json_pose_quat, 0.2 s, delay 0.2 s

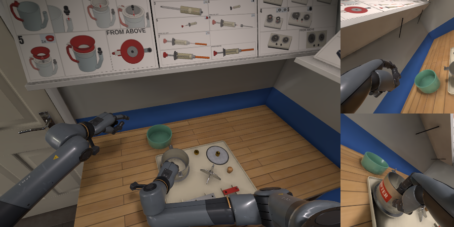R 490 -143 68, 26 -23 -94, 68 -65 35, 0, tips 16 40 123, 24 54 125, 6 54 124, -13 40 63. L 655 30 248, 31 -31 -90, -63 65 -43, 0, tips 35 -77 94, 29 -110 121, 6 -40 65, -13 -37 60. Base. Camera 149 -28 743, 71 -25 -66, -33 -94 0
{"right": {"position": [0.490, -0.143, 0.068], "rotation": [0.159, 0.906, 0.386, 0.074], "gripper": 0.000, "thumb": [0.016, 0.040, 0.123], "index": [0.024, 0.054, 0.125], "middle": [0.006, 0.054, 0.124], "ring": [-0.013, 0.040, 0.063]}, "left": {"position": [0.655, 0.030, 0.248], "rotation": [0.087, -0.366, 0.904, -0.204], "gripper": 0.000, "thumb": [0.035, -0.077, 0.094], "index": [0.029, -0.110, 0.121], "middle": [0.006, -0.040, 0.065], "ring": [-0.013, -0.037, 0.060]}, "base": [0.000, 0.000, 0.000]}

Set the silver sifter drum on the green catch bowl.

{"right": {"position": [0.489, -0.144, 0.073], "rotation": [0.160, 0.905, 0.386, 0.074], "thumb": [0.021, 0.069, 0.109], "index": [0.023, 0.037, 0.117], "middle": [0.006, 0.041, 0.116], "ring": [-0.013, 0.041, 0.058]}, "left": {"index": [0.030, -0.110, 0.121]}}
